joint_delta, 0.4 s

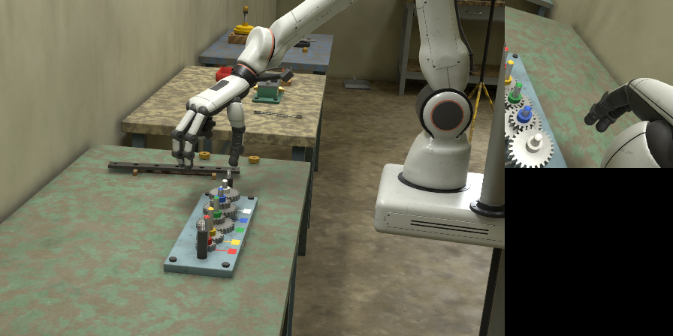R joints -7 7 123 53 39 -97, 558 201 113, 1 15 -99, 69 72 11, 103, tips 22 10 177, 33 133 178, 9 135 178, -14 57 94, -30 55 84. Torso joints 497. Base. Camera 143 1723 628, 20 -93 -32, -97 -22 5

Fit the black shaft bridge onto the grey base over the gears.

R620590460586718156467t500515500i500480500m500480500r500500500l500501500 B501501501
